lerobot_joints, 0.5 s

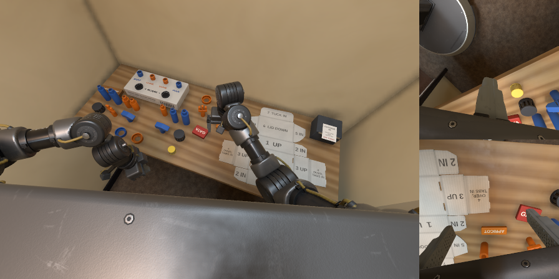R joints 25 -9 -34 89 16 -115 19, 495 -28 206, 0 0 -100, 0 100 0, 110. L joints 42 53 -76 127 -72 -38 88, 320 269 160, 8 -16 -98, 89 46 0, 0. Torso joints 916. Base. Head 4 62. Camera 115 5 833, 47 3 -88, 7 -100 0
{"right_j1.pos": 24.6, "right_j2.pos": -8.8, "right_j3.pos": -33.8, "right_j4.pos": 89.1, "right_j5.pos": 16.2, "right_j6.pos": -115.2, "right_j7.pos": 19.5, "right_grip.pos": 100, "left_j1.pos": 42.0, "left_j2.pos": 53.2, "left_j3.pos": -76.4, "left_j4.pos": 126.9, "left_j5.pos": -72.3, "left_j6.pos": -37.8, "left_j7.pos": 88.3, "left_grip.pos": 0, "t1.pos": 916.5, "forward.pos": 0.0, "left.pos": 0.0, "turn_left.pos": 0.0, "pan.pos": 4.1, "tilt.pos": 62.1}

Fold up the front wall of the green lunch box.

{"right_j1.pos": 24.6, "right_j2.pos": -8.8, "right_j3.pos": -33.9, "right_j4.pos": 89.2, "right_j5.pos": 16.2, "right_j6.pos": -115.2, "right_j7.pos": 19.6, "right_grip.pos": 100, "left_j1.pos": 41.9, "left_j2.pos": 53.2, "left_j3.pos": -76.4, "left_j4.pos": 127.0, "left_j5.pos": -72.2, "left_j6.pos": -37.9, "left_j7.pos": 88.3, "left_grip.pos": 0, "t1.pos": 916.5, "forward.pos": 0.0, "left.pos": 0.0, "turn_left.pos": -14.9, "pan.pos": 4.0, "tilt.pos": 62.1}
